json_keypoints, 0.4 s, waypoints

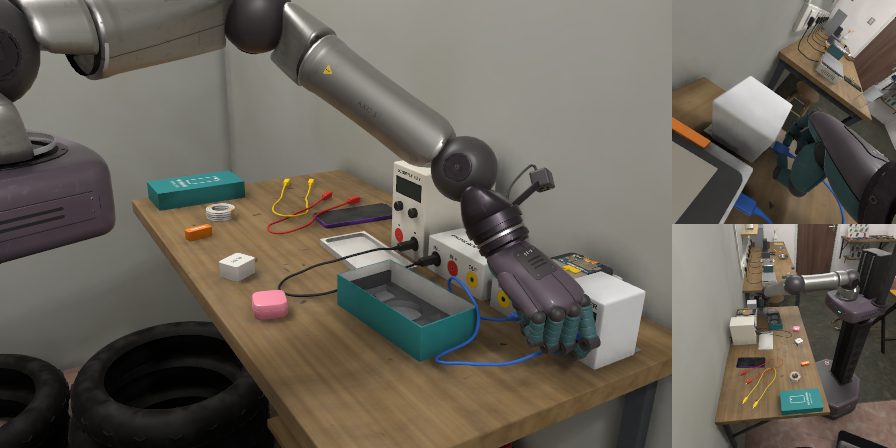R 478 -435 17, 13 -7 -99, -22 -97 4, 4, tips 18 33 107, 18 60 109, 6 45 63, -10 42 56, -22 42 51. Base. Camera -146 -692 408, 67 65 -35, 70 -72 0
{"arm": {"points": [463.3, -427.3, 135.3, 481.1, -423.6, 16.1, 475.7, -447.3, 17.0], "thumb": [17.9, 33.3, 107.0], "index": [18.4, 60.3, 108.8], "middle": [6.0, 44.9, 62.8], "ring": [-10.0, 42.2, 56.0], "little": [-22.0, 42.0, 50.7]}, "base": [0.0, 0.0, 0.000]}

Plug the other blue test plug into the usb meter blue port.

{"arm": {"points": [475.7, -426.8, 135.5, 493.3, -427.6, 16.4, 486.4, -446.4, 17.2], "thumb": [20.9, 60.7, 87.4], "index": [24.4, 33.2, 86.8], "ring": [-10.5, 41.7, 56.7], "little": [-21.6, 42.0, 50.6]}, "base": [0.4, -0.1, 0.000]}
